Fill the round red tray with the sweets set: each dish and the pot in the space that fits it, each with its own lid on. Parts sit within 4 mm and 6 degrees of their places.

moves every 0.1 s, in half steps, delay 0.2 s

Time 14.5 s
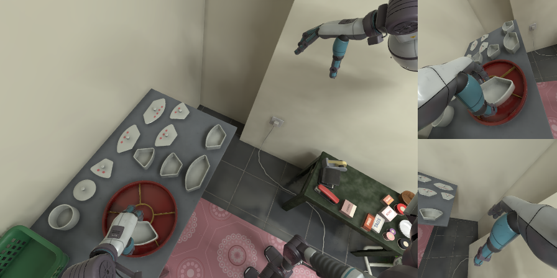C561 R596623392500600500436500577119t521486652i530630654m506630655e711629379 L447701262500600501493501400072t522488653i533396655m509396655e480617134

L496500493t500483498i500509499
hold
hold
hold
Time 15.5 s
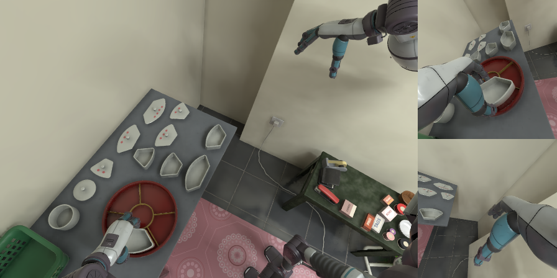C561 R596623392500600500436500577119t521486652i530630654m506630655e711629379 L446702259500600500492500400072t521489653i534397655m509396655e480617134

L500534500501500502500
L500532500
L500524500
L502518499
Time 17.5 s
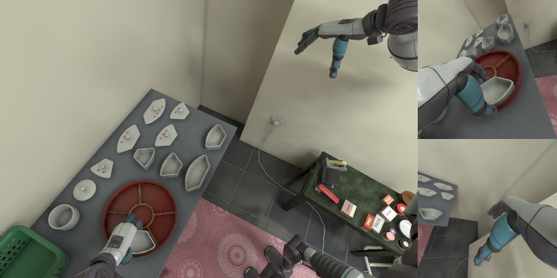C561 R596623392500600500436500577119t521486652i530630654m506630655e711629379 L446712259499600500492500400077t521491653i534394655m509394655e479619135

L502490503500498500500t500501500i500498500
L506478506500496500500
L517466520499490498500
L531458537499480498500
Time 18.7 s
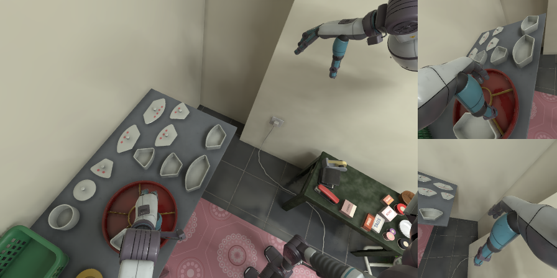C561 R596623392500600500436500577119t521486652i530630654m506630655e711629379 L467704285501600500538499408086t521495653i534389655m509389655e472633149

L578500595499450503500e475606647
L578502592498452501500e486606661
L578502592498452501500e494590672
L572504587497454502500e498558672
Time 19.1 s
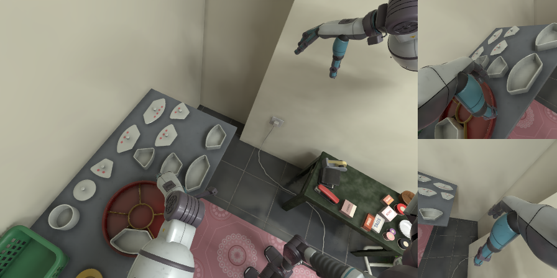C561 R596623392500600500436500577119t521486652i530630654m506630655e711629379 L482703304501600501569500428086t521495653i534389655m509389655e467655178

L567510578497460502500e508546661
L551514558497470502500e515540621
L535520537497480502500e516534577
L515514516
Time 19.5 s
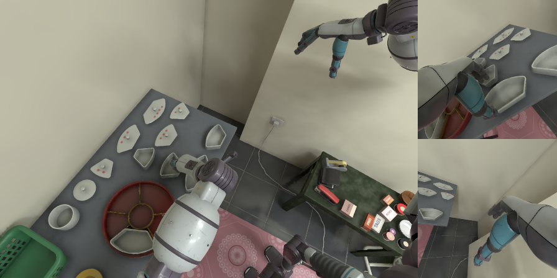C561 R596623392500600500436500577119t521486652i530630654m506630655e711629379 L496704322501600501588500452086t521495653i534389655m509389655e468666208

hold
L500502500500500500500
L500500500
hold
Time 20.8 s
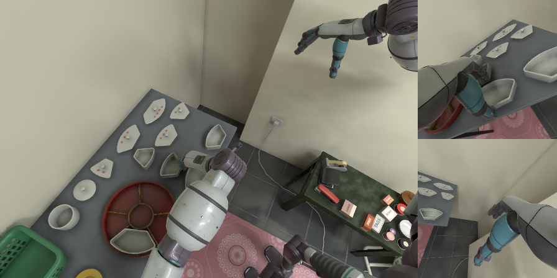C561 R596623392500600500436500577119t521486652i530630654m506630655e711629379 L499711325500600500591500458086t521495653i534389655m509389655e470670212

L500510500t500489500i500511500m500510500
Lt500495500i500505500m500506500
L500502500i499501500m500501499
Lt501489500i499503500m500503499
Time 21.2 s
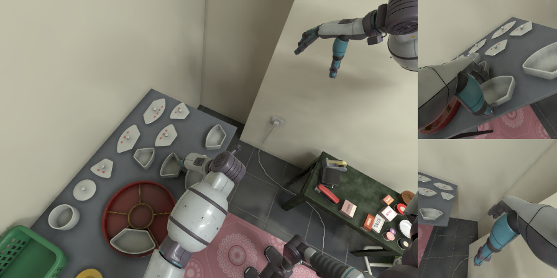C561 R596623392500600500436500577119t521486652i530630654m506630655e711629379 L499714325500600500591500458072t521488653i534396655m509396655e471671212

Lt501483499i499507500m500506499
Lt501482499m500508499
Lt501482499i499509500m500509499
hold
L499500498
L493490497500506500500
L487476491500516500500
L476450485501532502500e473448451
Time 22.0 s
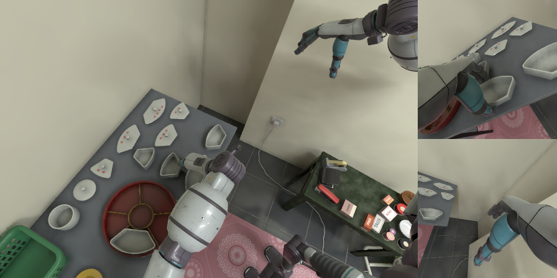C561 R596623392500600500436500577119t521486652i530630654m506630655e711629379 L499714325500600500590500457071t521487653i534395655m509395655e470671211

L466432477500546500500e467428426
L455436470500558500500e471420400
L449452464502566499500e482420386
L445474462502568499500
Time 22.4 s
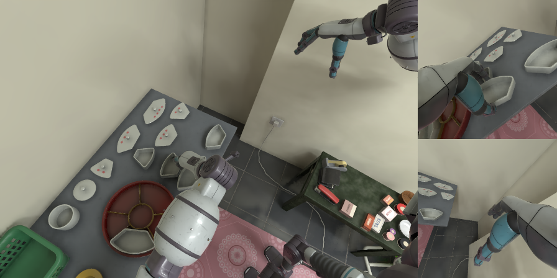C561 R596623392500600500436500577119t521486652i530630654m506630655e711629379 L492703321499600499573500432071t521487653i534395655m509395655e465658197

L444488465501570497500
L447496465501568497500
L447496465503566498500
L448498467503564498500e503448446
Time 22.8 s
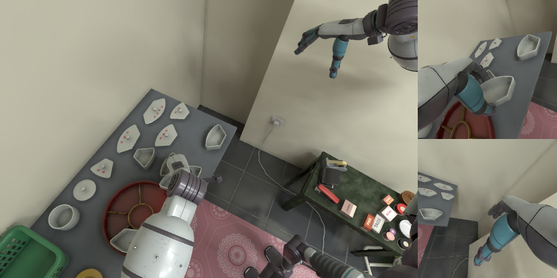C561 R596623392500600500436500577119t521486652i530630654m506630655e711629379 L482700313499600498531499405071t521487653i534395655m509395655e464645176

L449496469502562496500
L450496470501560497500
L450500470501560497500
L453500471502558499500
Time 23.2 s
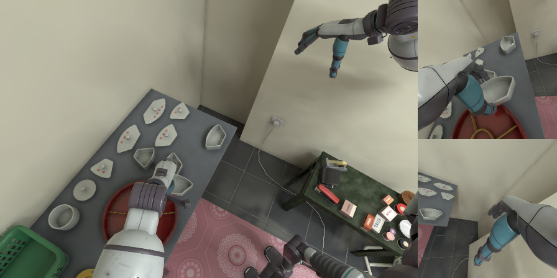C561 R596623392500600500436500577119t521486652i530630654m506630655e711629379 L471700306499600499486499401071t521487653i534395655m509395655e465637168

L457500473502556499500
L464502478499548498500
L476508485499534498500
L485510491499520498500
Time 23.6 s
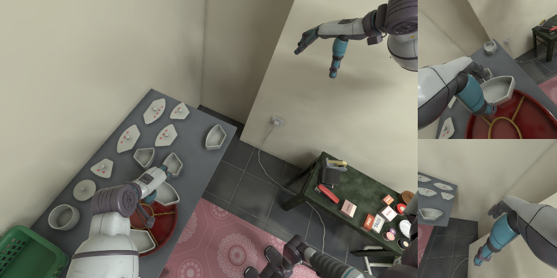C561 R596623392500600500436500577119t521486652i530630654m506630655e711629379 L463700300499600501449501414071t521487653i534395655m509395655e464638169

hold
L500500500
L500500500498500501500
L500500500
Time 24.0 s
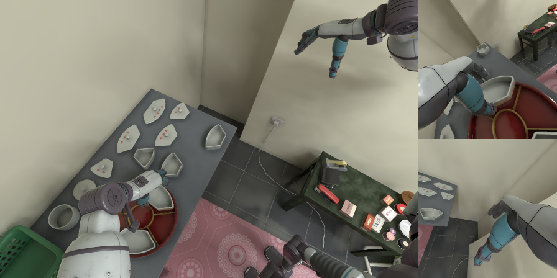C561 R596623392500600500436500577119t521486652i530630654m506630655e711629379 L461701299500600501442501419071t521487653i534395655m509395655e464639171

hold
hold
L500504500499502498500
L500510500
L500522500e499500506
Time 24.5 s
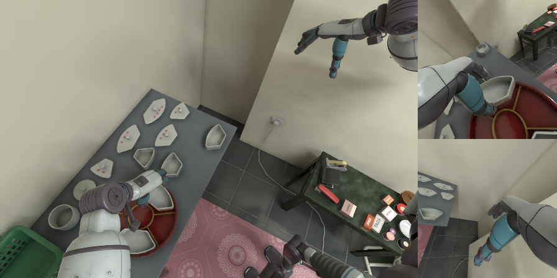C561 R596623392500600500436500577119t521486652i530630654m506630655e711629379 L461702299500600500442500419071t521487653i534395655m509395655e464640171

L500528500498500501500
L500530500
L500530500
L499524498
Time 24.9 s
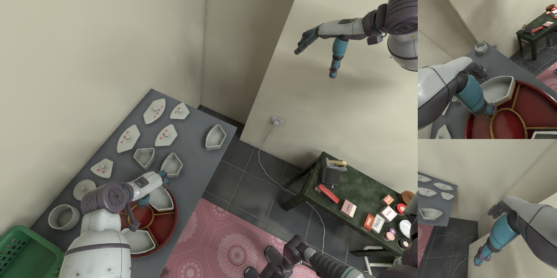C561 R596623392500600500436500577119t521486652i530630654m506630655e711629379 L460706299500600499441499419071t521487653i534395655m509395655e464641172

L499518498
L500510500
L500504500
hold
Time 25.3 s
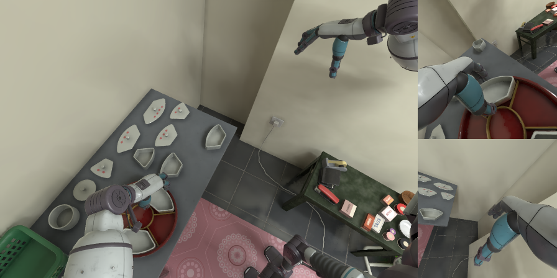C561 R596623392500600500436500577119t521486652i530630654m506630655e711629379 L460712299500600499441499419071t521487653i534395655m509395655e464642173

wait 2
Lt500491500i500505500m500504500
L500498500t500501500i500501500m500501500
Li500499500m500499500
hold
Lt501500500i500498500m500499500
Lt500501500m500499500
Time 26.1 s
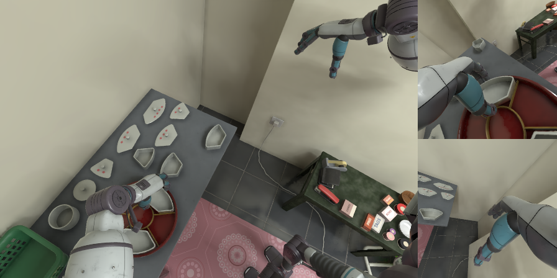C561 R596623392500600500436500577119t521486652i530630654m506630655e711629379 L460712299500600499441499419074t521489653i534394655m509394655e464642173

Lt500505500i500495500m500495500
Lt500508500i500495500m500494500
Lt500505500i500497500m500496500
L502492503500496500500m500499500
L505480508500488500500
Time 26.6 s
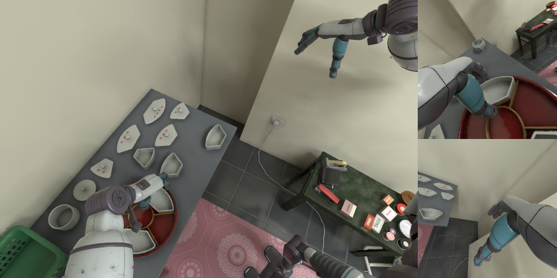C561 R596623392500600500436500577119t521486652i530630654m506630655e711629379 L460711299500600499441499419086t521495653i534389655m509388655e464642172

L507468519503474501500
L510460527503458501500
L514468534500446500500
L517482537500440500500
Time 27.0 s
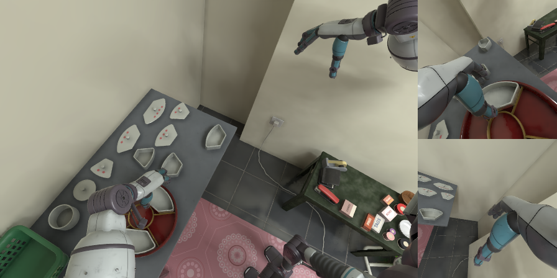C561 R596623392500600500436500577119t521486652i530630654m506630655e711629379 L462706302500600500457500410086t521495653i534389655m509389655e464640171

L518496539501436502500
L519500540501436502500e500518512
L520502542503436501500e502538522
L518502543501432502500e501546535
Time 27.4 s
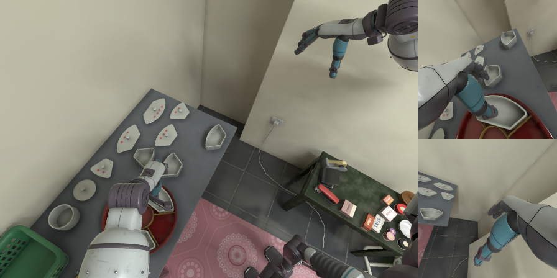C561 R596623392500600500436500577119t521486652i530630654m506630655e711629379 L465703310500600499500499400086t521495653i534389655m509389655e464641172

L518500543501430502500
L519500548501428502500
L519500548499428503500
L520502546499428503500
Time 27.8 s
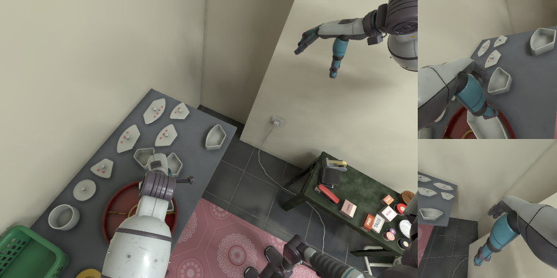C561 R596623392500600500436500577119t521486652i530630654m506630655e711629379 L468703319501600500548500412086t521495653i534389655m509389655e464650181

L519504545499432503500e506546603
L518508539498438504500e508540602
L513510532498448504500
L511518521497464502500
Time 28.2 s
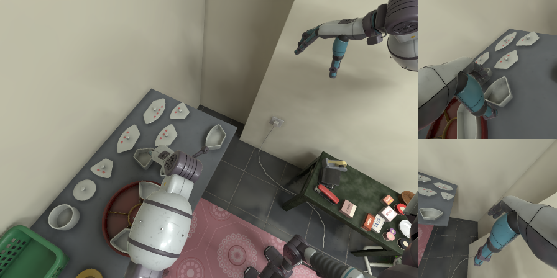C561 R596623392500600500436500577119t521486652i530630654m506630655e711629379 L472704328501600501584500445086t521495653i534389655m509389655e465659201

L506516513497480502500
hold
L501502502
L500500500500500500500
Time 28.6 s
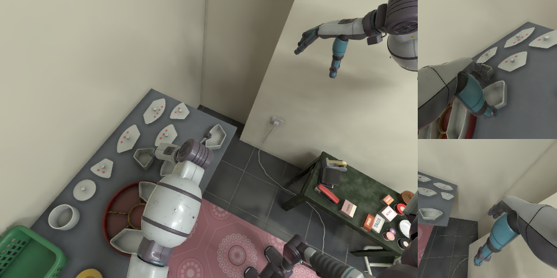C561 R596623392500600500436500577119t521486652i530630654m506630655e711629379 L473707331500600500592500461086t521495653i534389655m509389655e467664210

hold
L500500500
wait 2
L500512500
L500522500500498500500
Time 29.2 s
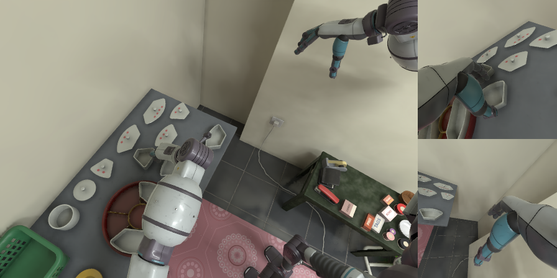C561 R596623392500600500436500577119t521486652i530630654m506630655e711629379 L473707331500600500592500461086t521495653i534389655m509389655e467664210

L502530499
L500530500t500499500i500501500m500502500
L500526500t500495500i500504500m500505500
L500516500t500492500i500508500m500508500
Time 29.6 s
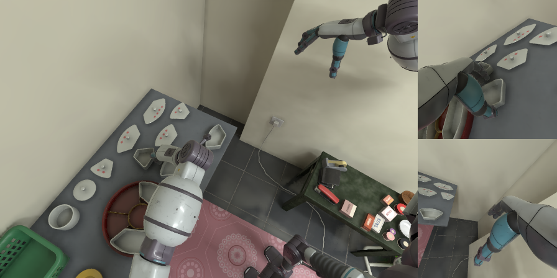C561 R596623392500600500436500577119t521486652i530630654m506630655e711629379 L473712331500600500592500462085t521495653i534389655m509389655e468666209

L500508500t500489500i500510500m500510500
Lt500489500i500511500m500506500
Lt500498500i499500500m500501499
Lt501492500i499501500m499503499
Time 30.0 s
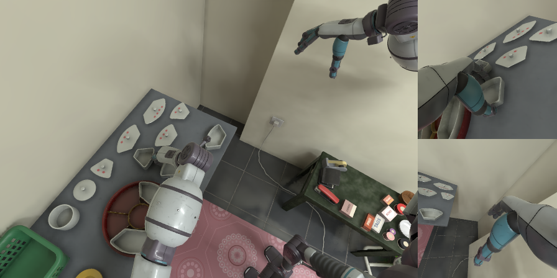C561 R596623392500600500436500577119t521486652i530630654m506630655e711629379 L473714331500600500592500462072t521489653i534397655m509396655e468667209

Lt501485499i499504499m499506498
Lt501484499i500507500m500507499
Lt501483499i500509500m500510499
hold
L499498498500502500500
L500490496500508500500e492484488
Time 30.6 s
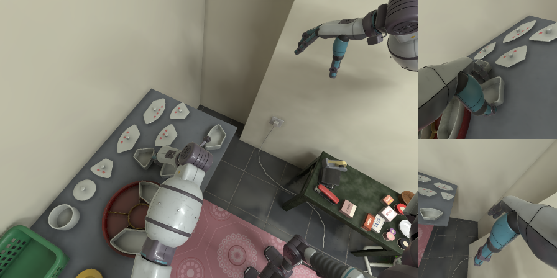C561 R596623392500600500436500577119t521486652i530630654m506630655e711629379 L473714331500600500592500462071t521488653i534396655m509396654e468667209

L500474488500518500500
L498448478500534500500
L496432464500552500500
L495434456502566499500
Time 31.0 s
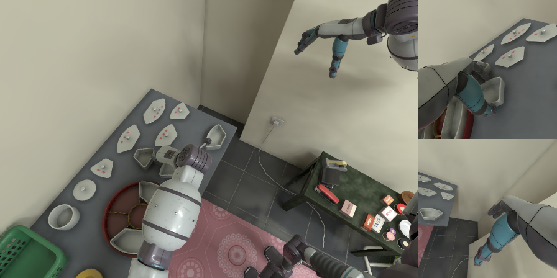C561 R596623392500600500436500577119t521486652i530630654m506630655e711629379 L473709329500600500586500450071t521488653i534396655m509396655e466663204

L494448449502574499500e487430390
L493470448502578499500e495432392
L493486448501580497500
L494496449502576496500
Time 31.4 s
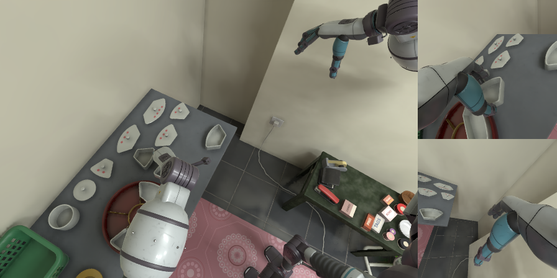C561 R596623392500600500436500577119t521486652i530630654m506630655e711629379 L472699319498600499551500414071t521488653i534396655m509396655e464649183

L494498454502574496500e504452436
L494498454502570496500e503458453
L493498455501568497500
L493500455501570497500
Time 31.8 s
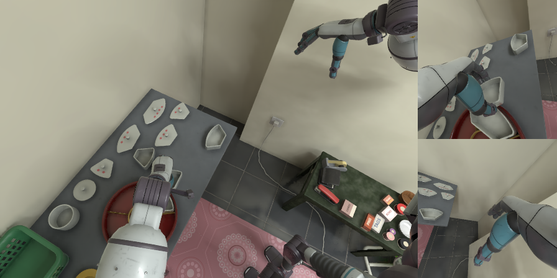C561 R596623392500600500436500577119t521486652i530630654m506630655e711629379 L471698308499600500493500400071t521488653i534396655m509396655e465640170

L495498456501572497500
L495498456499572498500
L495500451499574498500
L495500451498578497500
